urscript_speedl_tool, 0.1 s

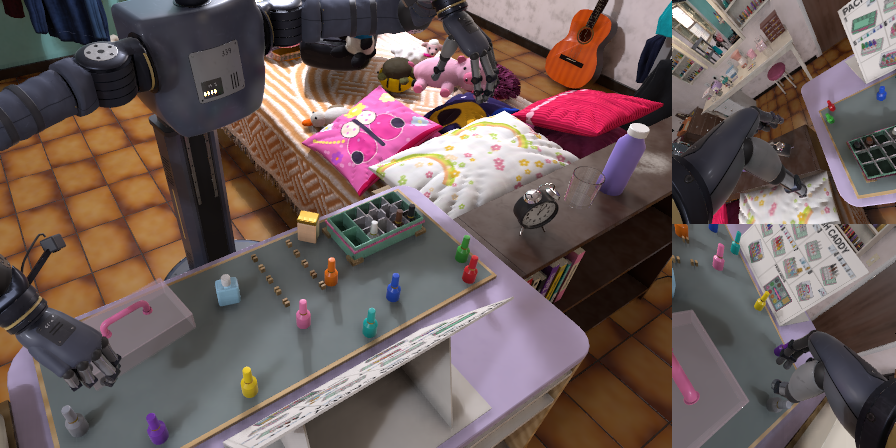R -354 711 417, 0 100 0, 94 0 -34, 23, tips 15 28 125, 23 66 126, 7 66 125, -10 40 66, -21 39 59. L 263 492 948, 0 100 0, -67 0 74, 96, tips 15 12 123, 21 -106 124, 4 -106 125, -13 -107 122, -28 -104 102. Base. Camera 831, 2 68 73, 100 -3 0

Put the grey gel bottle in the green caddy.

speedl(in_tool([-0.148, -0.085, 0.030, 0.00, 0.00, 0.00]), a=5) # right
rq_move(192) # right
set_thumb([0.000, 0.000, 0.000]) # right
set_index([0.000, 0.000, 0.000]) # right
set_middle([0.000, 0.000, 0.000]) # right
set_ring([0.000, 0.000, 0.000]) # right
set_little([0.000, 0.000, 0.000]) # right
speedl(in_tool([0.000, 0.000, 0.000, 0.00, 0.00, 0.00]), a=5) # left
rq_move(0) # left
set_thumb([0.000, 0.000, 0.000]) # left
set_index([0.000, 0.000, 0.000]) # left
set_middle([0.000, 0.000, 0.000]) # left
set_ring([0.000, 0.000, 0.000]) # left
set_little([0.000, 0.000, 0.000]) # left
set_base([0.000, 0.000, 0.00])
